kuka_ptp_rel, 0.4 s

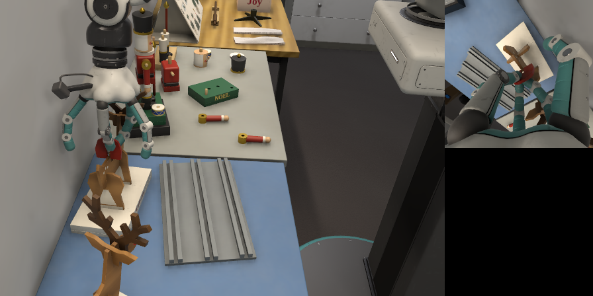R joints -19 57 71 16 48 100, 687 269 154, 0 21 -98, -2 -98 -21, 5, tips 0 -5 146, 70 -23 147, 7 11 144, -7 11 144, -70 -23 147. Torso joints 799. Base. Camera 454 952 637, 3 -82 -57, -100 -8 6

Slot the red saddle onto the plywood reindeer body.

PTP_REL {A1 -0.14, A2 1.35, A3 -0.46, A4 0.21, A5 -0.88, A6 -0.19}
GRIP(0.0)
